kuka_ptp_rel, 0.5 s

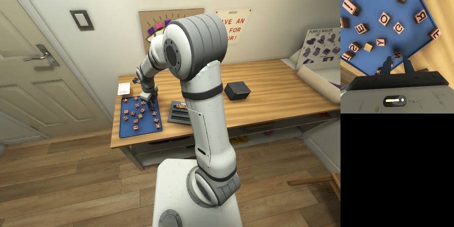R joints -35 26 107 0 47 -31, 477 286 63, 0 0 -100, 91 -40 0, 32. Torso joints 397. Camera -3 153 620, 59 2 -80, 3 -100 0

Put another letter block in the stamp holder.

PTP_REL {A1 0.06, A2 2.66, A3 1.66, A4 -0.02, A5 -4.33, A6 -0.03}
